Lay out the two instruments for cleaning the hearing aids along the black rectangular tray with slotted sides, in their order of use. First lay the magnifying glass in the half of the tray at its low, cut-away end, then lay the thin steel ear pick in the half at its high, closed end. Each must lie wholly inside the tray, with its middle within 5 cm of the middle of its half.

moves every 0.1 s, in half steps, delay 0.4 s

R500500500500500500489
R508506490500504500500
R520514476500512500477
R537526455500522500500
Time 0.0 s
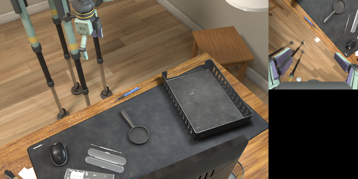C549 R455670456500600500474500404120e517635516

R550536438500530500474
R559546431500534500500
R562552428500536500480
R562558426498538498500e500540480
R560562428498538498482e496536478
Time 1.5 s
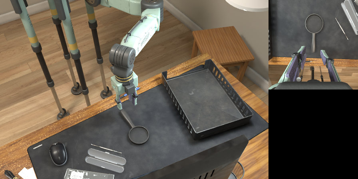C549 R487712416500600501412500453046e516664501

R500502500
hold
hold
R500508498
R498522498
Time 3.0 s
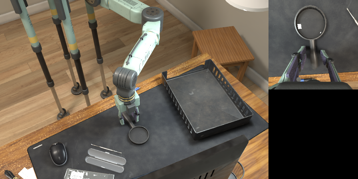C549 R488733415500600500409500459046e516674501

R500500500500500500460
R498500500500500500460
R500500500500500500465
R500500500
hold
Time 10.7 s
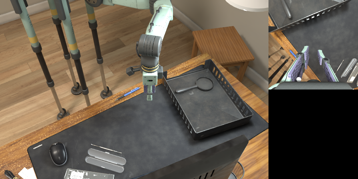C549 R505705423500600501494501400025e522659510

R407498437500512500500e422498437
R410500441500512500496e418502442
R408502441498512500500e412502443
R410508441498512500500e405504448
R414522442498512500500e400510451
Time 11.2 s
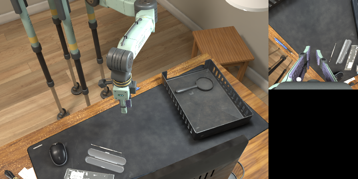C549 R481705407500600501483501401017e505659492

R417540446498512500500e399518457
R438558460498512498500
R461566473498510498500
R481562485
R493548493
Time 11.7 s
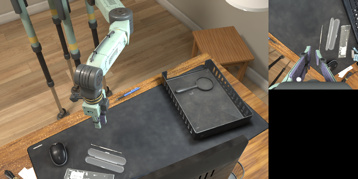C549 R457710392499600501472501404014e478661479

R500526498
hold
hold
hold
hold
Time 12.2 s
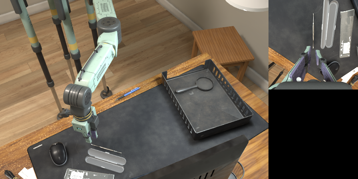C549 R451723388500600500468500405014e472668476

R502514500
R504528499
R504540499
R502538500
R500534500
R498528500
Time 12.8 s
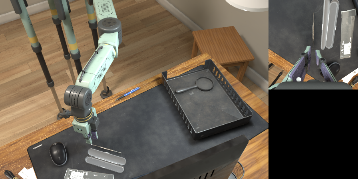C549 R452726388500600500468500405014e472670476

R498520500
R500512500
hold
hold
R500506500500500500493
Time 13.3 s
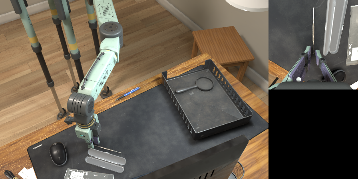C549 R452734388500600500468500405014e473674476

R500506500500500500493
R500506500500500500493
R500506500500500500490
hold
hold
hold
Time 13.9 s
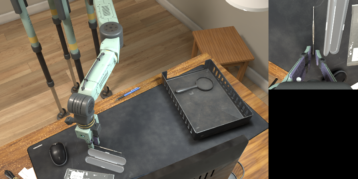C549 R452734388500600500468500405007e473674476

hold
hold
hold
R500488500
R500468500
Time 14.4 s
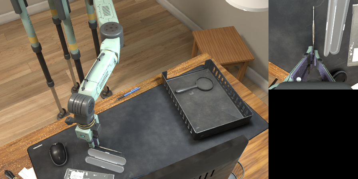C549 R452734388500600500468500405001e473674476

R500438500e493464497
R502416500500502500500e490452500
R515404505e500448502
R533406512500502500500e518452507
R563424521500504500500e548462518
R583450530e569474524
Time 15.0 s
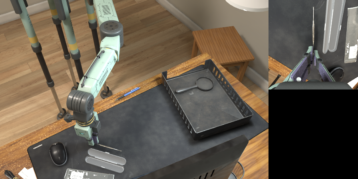C549 R452726388500600500468500405001e473668476

R600476535502504502500e581488534
R604492536e580496538
R604500536502504500500
R604502538
R606502538500504500500
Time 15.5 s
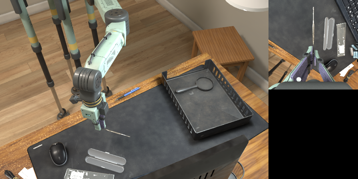C549 R466706393500600499465499406001e486659482

R606500538
R608500537500502500500e554498541
R604500536500504500500e545492537
R604498536
R606500538502504500500
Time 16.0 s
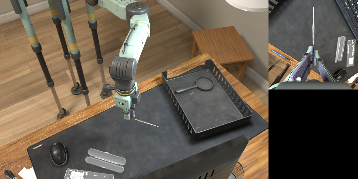C549 R494706403500600500462500408001e505660493

R606500538
R604502536500504498500
R608500537
R604500536500504500500e514496520
R606504538e508496511
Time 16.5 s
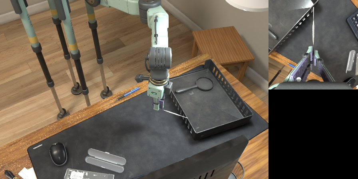C549 R522706413499600500459500409001e515660502

R602510536500502498500e507502507
R587528529500502498500e504514499
R567542522500504498500e504520499
R541548513
R521544506
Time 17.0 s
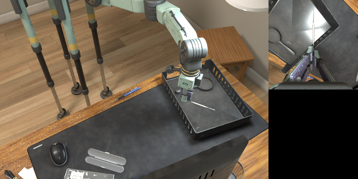C549 R549706422499600500456500410001e519660506

R506526501
R500510500
hold
R500500500
R500504500
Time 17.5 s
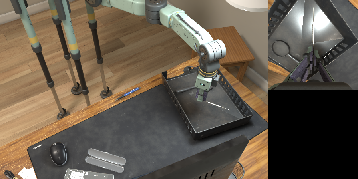C549 R562717427500600500455500411001e520665506

R502520500
R504538497
R504550497
R502554500
R500550500
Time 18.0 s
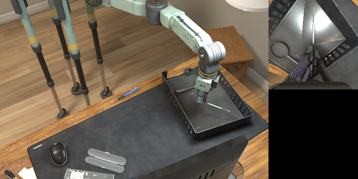C549 R562718427500600500455500411001e521666507

R500540500
R500528500
R500518500
hold
hold
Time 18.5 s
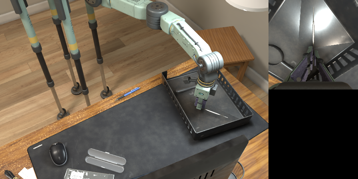C549 R563730426500600500455500411001e522673507

hold
R500502500500502502510
R500502500500502502508
R500502502502500500500
hold
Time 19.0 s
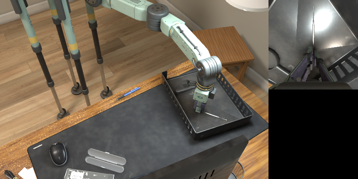C549 R563733426500600500455500411001e522674507

R502494502
R502472502
R498442500e499464504
R496412503
R488402514500500500523
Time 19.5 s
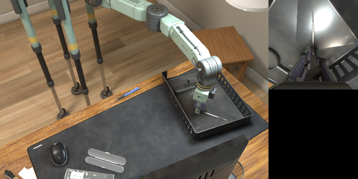C549 R563733426500600500454500411014e521674506

R473414531
R467436543500500500540
R467460543500500502538e536478565
R475482531500500502500
R487496517
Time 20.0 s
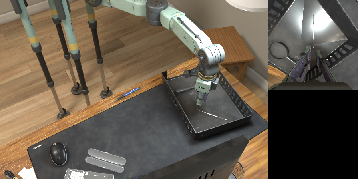C549 R561715428500600500454500411018e525664512

R495500505
hold
hold
hold
hold
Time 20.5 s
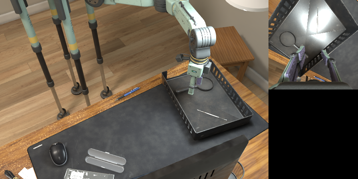C549 R555707436501600500454500411060e530661522

hold
hold
hold
hold
hold
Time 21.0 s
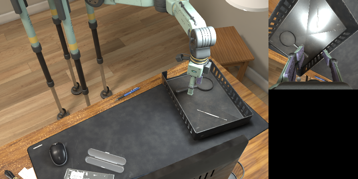C549 R555707436500600500454500411060e530661522

hold
hold
hold
hold
hold
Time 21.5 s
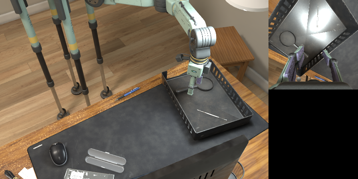C549 R555707436500600500454500411060e530661522

done
